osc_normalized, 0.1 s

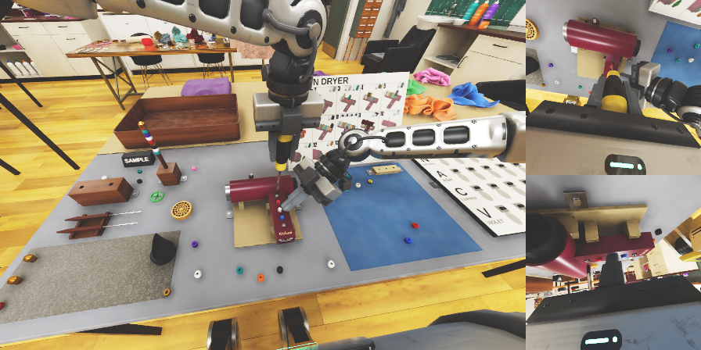R 356 -106 74, -18 68 -71, -97 -25 0, 0. L 397 -90 213, 0 0 -100, -2 -100 0, 29. Base. Head -8 47. Camera 119 -11 455, 68 -9 -73, -13 -99 0

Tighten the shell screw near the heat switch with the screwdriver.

[0.000, 0.000, 0.000, 0.000, 0.000, 0.000, 1.00, 0.003, -0.002, -0.005, 0.001, 0.001, 0.357, 0.65, 0.000, 0.000, 0.000, 0.000, 0.000]
